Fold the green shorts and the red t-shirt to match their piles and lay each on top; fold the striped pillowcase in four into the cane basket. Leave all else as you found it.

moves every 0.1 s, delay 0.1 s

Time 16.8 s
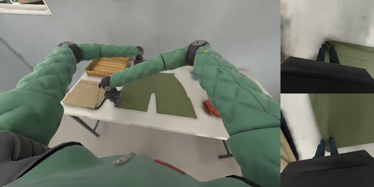C551 R453657352505600499599495490016e568557355 L500656449506600499598494481014e402565373 E510550

R506501498500500500492 L505501498500500501493
R505501499500500500495e502502500 L504502498
R504501499 Le509506502
hold
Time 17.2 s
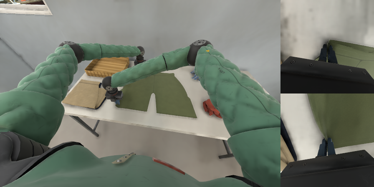C551 R455656351505600500599495490006e569556355 L501656449505600499598495482006e403565373 E510550

hold
hold
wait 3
R502493498500500501500 L502496499
R503483498 L503491498
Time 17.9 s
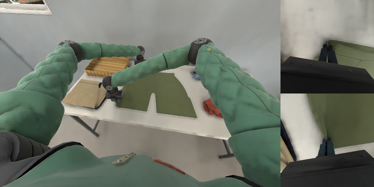C551 R455656351505600500599495490004e570555355 L501655449505600499598495482006e404563373 E510550

R505472498500501502500 L504483498501500502500
R507464496500501502500 L505476497
R510459496501501503500e519481498 L507473497501500503500
R512459495501501503500e521480496 L508474497501500503500
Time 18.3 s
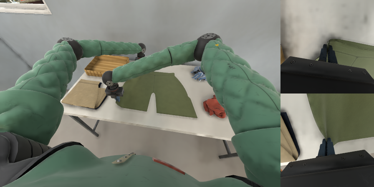C552 R458643350502600500599498489004e576549353 L503649448502600500598498482006e404560373 E510550

R517459496500502503500e526482495 L511474497501500503500
R521464494499501503500e531486493 L512479496500500503500
R525460496500501503500e535482492 L516475498500500503500
R529466493500501502500e538486490 L517479496500500503500
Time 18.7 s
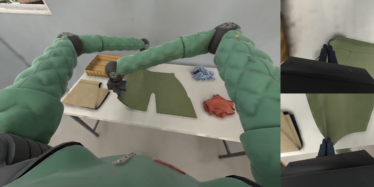C552 R464628349498600501599502487004e585540351 L507639447498600500598502482006e407555374 E510550

R531467494500501502500 L519479495501500503500
R532472493500501503500 L518483495501500503500
R533472494500501503500 L520481497501500502500
R536474492500501502500 L521484495500500502500e528495505
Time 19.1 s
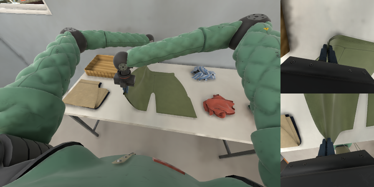C552 R477615347494600501599506486004e600533346 L514632446494600501598506482006e413550375 E510550

R537478491500501502500 L522487495501500503490
R539479492500502503500 L523487495501500503500
R541484492e549498475 L524489495501500503500
R541487492500501502500 L524490495501500502500
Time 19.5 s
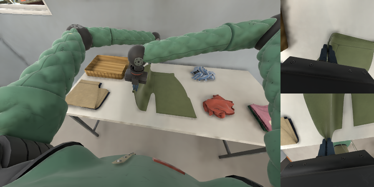C552 R492607344490600502598510484004e618530338 L523628444491600502598509482005e421547377 E510550

R541489492501501502500 L524492495501500502500
R541491491501501502500 L523494495500500503500e534500502
R541493491500501502500 L523495495500500503500
R542494491500501503500 L525495494501500503500
